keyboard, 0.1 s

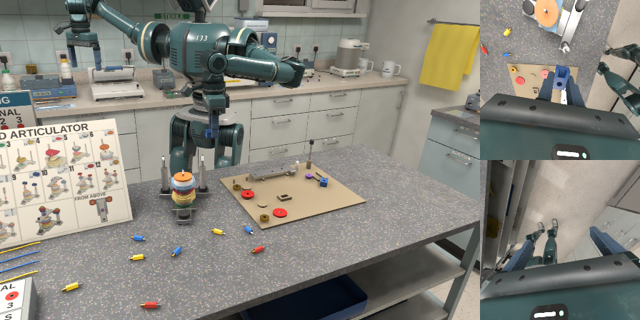R -578 259 1349, 0 100 0, -92 0 40, 110. L -68 375 991, 1 100 0, -27 0 96, 23. Base. Camera 600, 1 43 90, 100 -3 0

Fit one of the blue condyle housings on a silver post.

L> a11 f4 e3 x23
